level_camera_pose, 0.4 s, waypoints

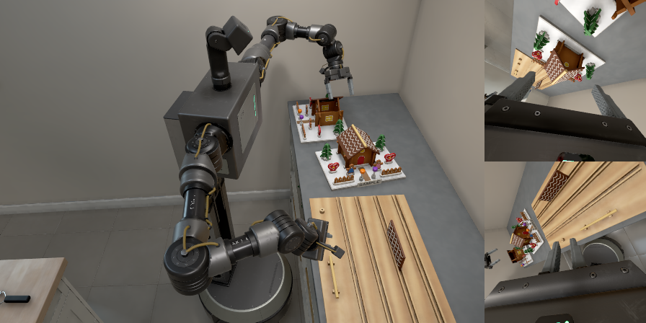R 168 922 627, 47 77 44, -26 59 -76, 19. L 376 926 1432, 13 80 -59, 90 15 40, 110. Base. Camera 1189, -7 67 74, 100 10 0
R542731407547577544474559424019 L594732608513580441590515540110 B500500500

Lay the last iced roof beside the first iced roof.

L603749587512565425598480498110
